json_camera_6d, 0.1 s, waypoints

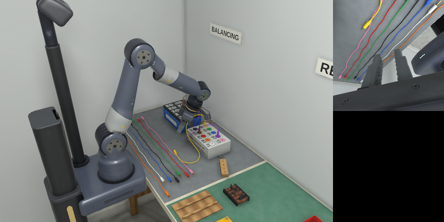R 65 83 1408, -37 76 54, -22 49 -84, 24. Base. Camera 966, -4 -87 -49
{"arm": {"position": [0.065, 0.083, 1.408], "rotation": [0.901, 0.433, 0.020, -0.218, 0.493, -0.843], "gripper": 0.024}, "base": [0.000, 0.000, 0.000]}

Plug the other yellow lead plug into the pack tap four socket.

{"arm": {"position": [0.058, 0.104, 1.412], "rotation": [0.803, 0.591, -0.077, -0.418, 0.466, -0.780], "gripper": 0.024}, "base": [0.000, 0.000, 0.000]}
